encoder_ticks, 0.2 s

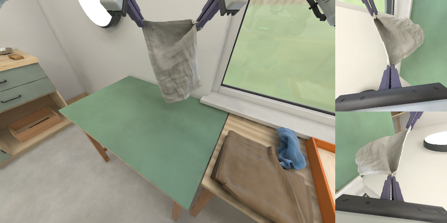R joints 107 23 -64 63 -110 78 -69, 707 -122 487, 74 26 -62, 59 20 78, 4. L joints 114 22 -78 64 -104 72 -60, 707 100 487, 76 -21 -61, -59 17 -79, 3. Torso joints 294. Base. Head 0 41. Camera 154 0 531, 75 0 -66, 0 -100 0
3265,2307,1318,2768,802,2932,1260,4,3345,2293,1158,2775,867,2869,1362,3,294,0,0,2048,2049,2517

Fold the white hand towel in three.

3261,2312,1320,2778,803,2929,1265,0,3345,2293,1158,2776,867,2869,1365,0,294,0,0,2048,2048,2517
